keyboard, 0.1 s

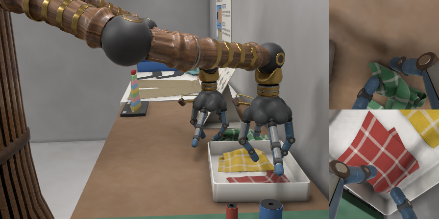R 275 418 1013, 0 100 0, 100 0 -4, 40, tips 0 -30 179, 146 0 157, 0 30 179, -146 0 158. L 153 473 1373, 0 100 1, -87 0 49, 33, tips 0 27 179, 139 0 164, 0 -26 179, -146 0 158. Base. Camera 522, -1 26 97, 100 4 0

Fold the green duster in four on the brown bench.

R> x1 L> d1 f3 index 2 0 -1
